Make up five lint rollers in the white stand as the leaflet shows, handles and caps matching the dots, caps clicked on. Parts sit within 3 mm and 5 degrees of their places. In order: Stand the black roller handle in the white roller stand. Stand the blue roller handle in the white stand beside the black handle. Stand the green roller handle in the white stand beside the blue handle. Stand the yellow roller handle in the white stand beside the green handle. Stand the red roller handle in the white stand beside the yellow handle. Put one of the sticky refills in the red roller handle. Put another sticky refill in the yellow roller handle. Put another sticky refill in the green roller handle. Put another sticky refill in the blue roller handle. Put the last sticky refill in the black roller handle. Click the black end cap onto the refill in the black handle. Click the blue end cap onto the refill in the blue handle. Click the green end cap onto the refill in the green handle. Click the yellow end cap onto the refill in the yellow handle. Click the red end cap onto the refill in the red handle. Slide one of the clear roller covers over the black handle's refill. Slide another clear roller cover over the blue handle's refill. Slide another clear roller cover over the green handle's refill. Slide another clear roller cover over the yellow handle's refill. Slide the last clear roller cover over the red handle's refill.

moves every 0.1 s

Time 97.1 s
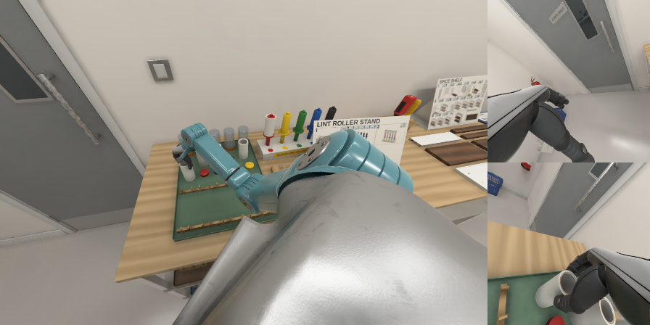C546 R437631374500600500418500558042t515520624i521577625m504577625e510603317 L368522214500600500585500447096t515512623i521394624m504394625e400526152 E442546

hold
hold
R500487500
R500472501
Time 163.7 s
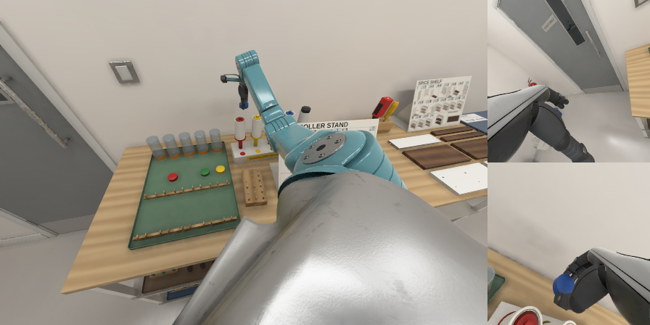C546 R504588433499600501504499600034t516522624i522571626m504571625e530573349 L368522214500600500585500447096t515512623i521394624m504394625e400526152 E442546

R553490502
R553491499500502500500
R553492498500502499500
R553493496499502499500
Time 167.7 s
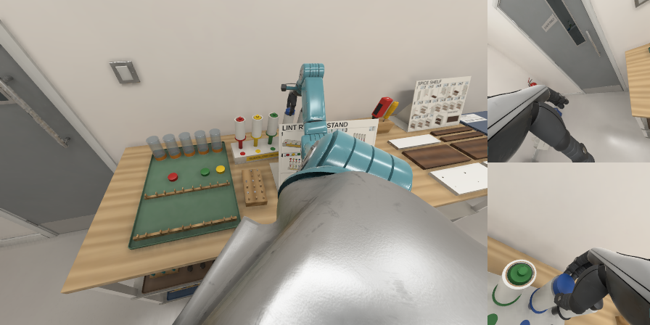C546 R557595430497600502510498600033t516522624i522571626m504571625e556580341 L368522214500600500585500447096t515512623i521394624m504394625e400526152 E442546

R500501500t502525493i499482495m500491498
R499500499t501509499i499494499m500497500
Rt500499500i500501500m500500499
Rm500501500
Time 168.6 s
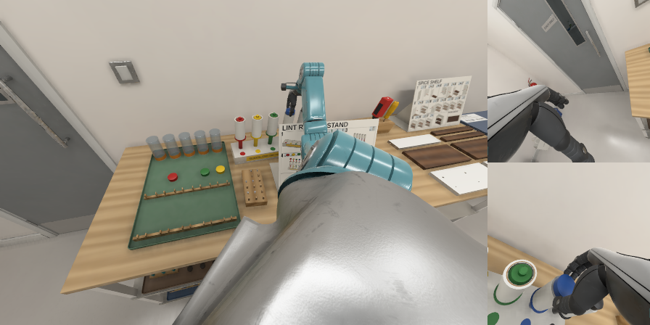C546 R556595430497600501509500600047t515516624i522578626m504578625e555580341 L368522214500600500585500447096t515512623i521394624m504394625e400526152 E442546

Rm500502500
hold
hold
R501487500
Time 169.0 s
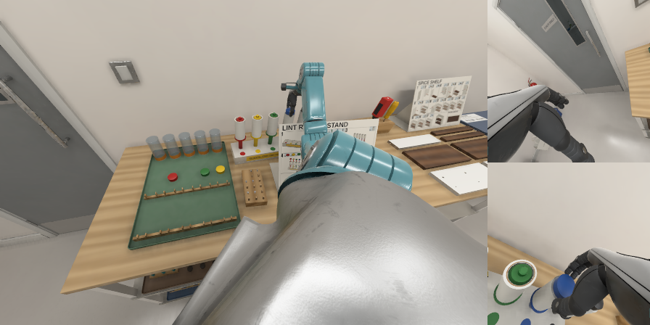C546 R556595430497600501509500600052t515513624i521580626m504580625e555580341 L368522214500600500585500447096t515512623i521394624m504394625e400526152 E442546

R498475500500499500500
R481473497500497500500
R461480493500494500500m500501500
R449490492500488500500
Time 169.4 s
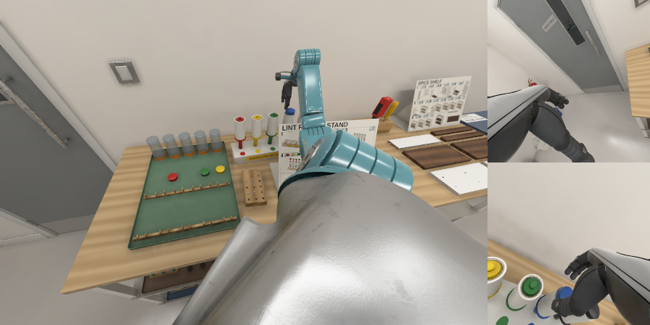C546 R546585428497600501503499600052t515513624i521580626m504580625e554577344 L368522214500600500585500447096t515512623i521394624m504394625e400526152 E442546

R445498491500483500500
R444504491500481500500
R445505490500481500500
R445506488500481500500
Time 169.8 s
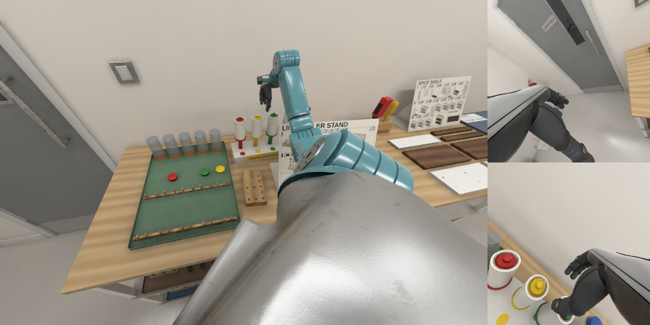C546 R522586424499600500476499597052t515513624i521580626m504581625e548579344 L368522214500600500585500447096t515512623i521394624m504394625e400526152 E442546

R445506486500481500500
R446506483500481501500
R448505481500480501500t500499500i500501499
R449506477500480501500
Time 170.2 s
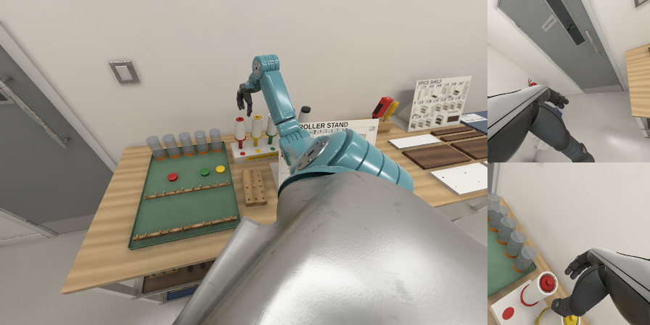C546 R499589416499600500449499586053t515513624i521580625m504581625e541581344 L368522214500600500585500447096t515512623i521394624m504394625e400526152 E442546

R451506474500481501500i500501500
R452506471500481500500
R454506469500481500500
R456507466500481500500
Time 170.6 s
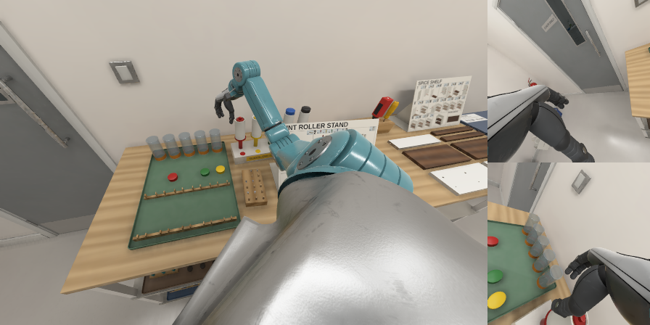C546 R479591403499600500427499569054t515512624i521581626m504581625e535585342 L368522214500600500585500447096t515512623i521394624m504394625e400526152 E442546

R458509464500481501500
R460515465500481501500
R463524467499481500500m500501500
R467534472499481500500
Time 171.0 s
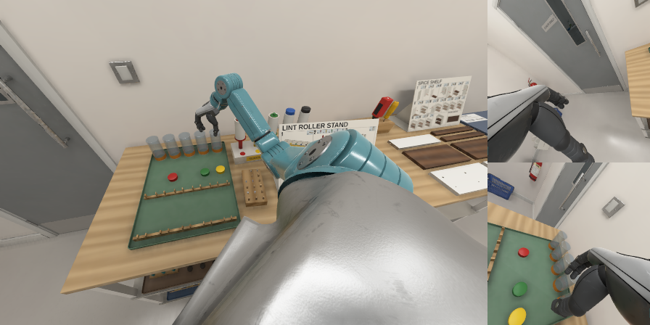C546 R464598390499600500413499549054t515512624i521581626m504581625e529589339 L368522214500600500585500447096t515512623i521394624m504394625e400526152 E442546

R473542477500481500500
R479548482500481500500
R485552486500481500500
R490553491500484501500
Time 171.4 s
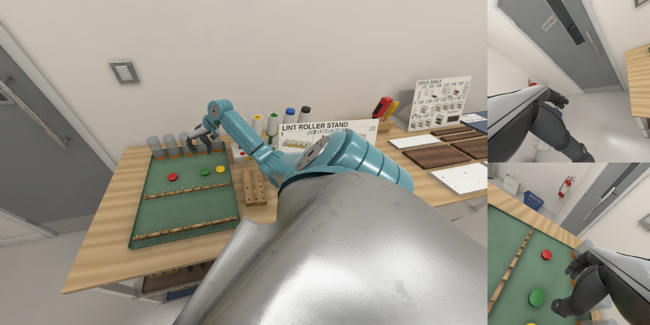C546 R454620381500600500402500519054t515512624i521581626m504582625e527594334 L368522214500600500585500447096t515512623i521394624m504394625e400526152 E442546

R494552495500487501500
R497543497500492500500
R499532498500496500500
R500517500
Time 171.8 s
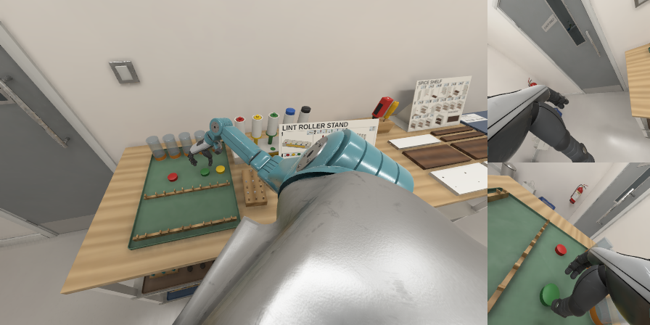C546 R453637380499600499400500509054t515512624i521581626m504582625e527597331 L368522214500600500585500447096t515512623i521394624m504394625e400526152 E442546

hold
R500500500
hold
R500501500
R501507500
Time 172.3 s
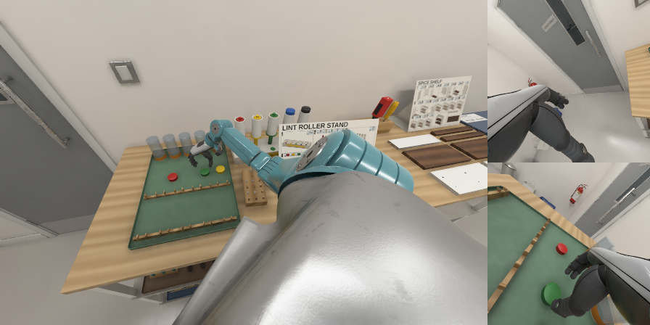C546 R453638380499600500400499509054t515512624i521581626m504582625e527597330 L368522214500600500585500447096t515512623i521394624m504394625e400526152 E442546

R501515500501500499500
R501522500
R500524500
R501521500
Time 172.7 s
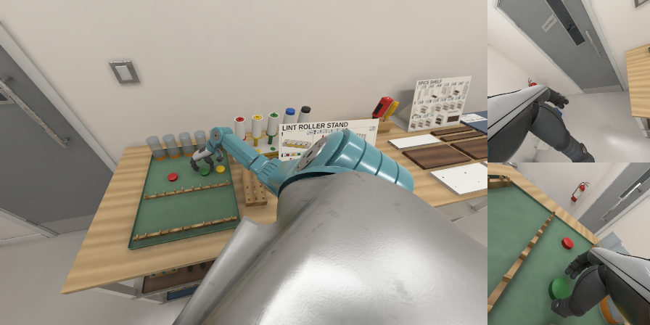C546 R453645380500600500400500509054t515512624i521581626m504582625e526598329 L368522214500600500585500447096t515512623i521394624m504394625e400526152 E442546

R500515500
R500508500
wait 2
Rt500503500i500497500m500497500
Rt500509500i500492500m500492500
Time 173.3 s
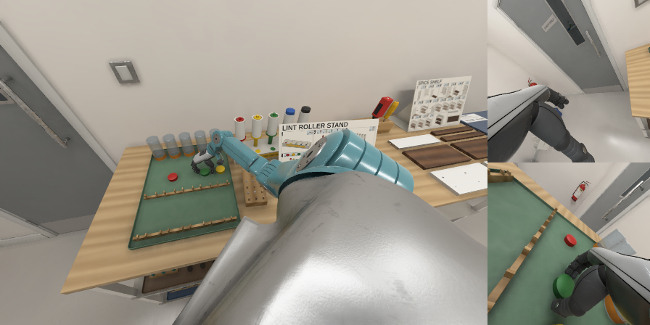C546 R453650380500600500400500509053t515513624i521581626m504581625e525599328 L368522214500600500585500447096t515512623i521394624m504394625e400526152 E442546

Rt500512500i500488500m500488500
Rt500511500i500488500m500488500
Rt500503499i500497499m500500499
Rt501516496i500490497m500499498
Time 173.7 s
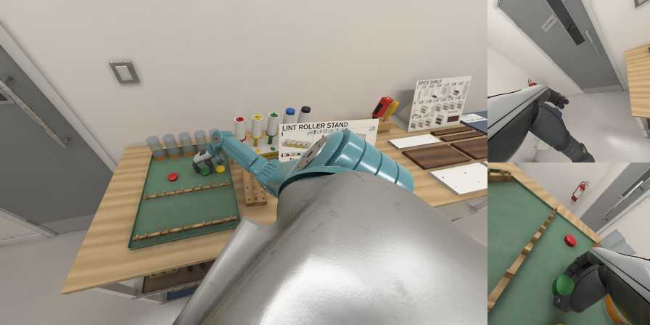C546 R453649380500600500400500509038t515519625i521572626m504572625e525599328 L368522214500600500585500447096t515512623i521394624m504394625e400526152 E442546

Rt503529491i499483494m500495497
Rt503531490i499480494m500492497
Rt503531490i499477493m501489497
hold
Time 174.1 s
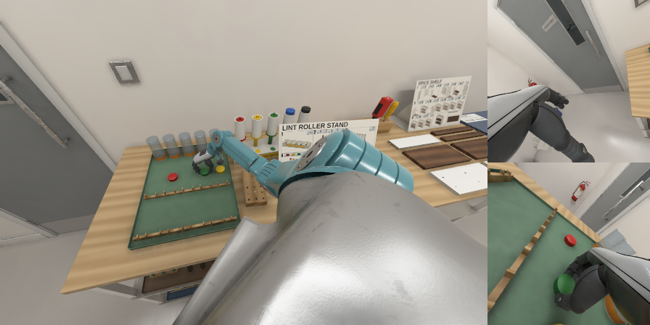C546 R454650380500600500400500509035t515523623i521573625m504573624e525599328 L368522214500600500585500447096t515512623i521394624m504394625e400526152 E442546

hold
Rt504531490
hold
R500497500
